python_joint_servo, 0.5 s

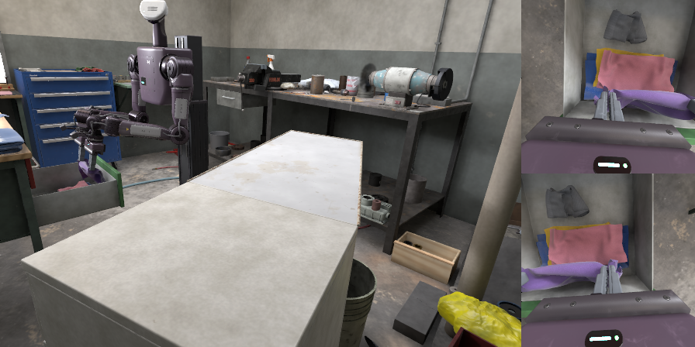R joints 2 1 -15 103 -38 -93 54, 460 -91 651, 21 0 -98, -1 -100 0, 3. L joints 2 3 -22 103 -20 -92 42, 462 77 652, 22 0 -98, -1 -100 0, 4. Torso joints 592. Base. Camera 863 1608 1160, -65 -68 -34, -73 68 4
right.servo_j([0.035, 0.022, -0.267, 1.790, -0.667, -1.618, 0.943])
right.gripper.move(0.003)
left.servo_j([0.041, 0.054, -0.378, 1.793, -0.354, -1.608, 0.731])
left.gripper.move(0.004)
torso.move(0.592)
base.move(0.000, 0.000, 0.000)

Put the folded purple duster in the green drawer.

right.servo_j([-0.054, 0.059, -0.287, 1.909, -0.714, -1.616, 1.015])
right.gripper.move(0.000)
left.servo_j([-0.040, 0.120, -0.426, 1.914, -0.345, -1.600, 0.776])
left.gripper.move(0.002)
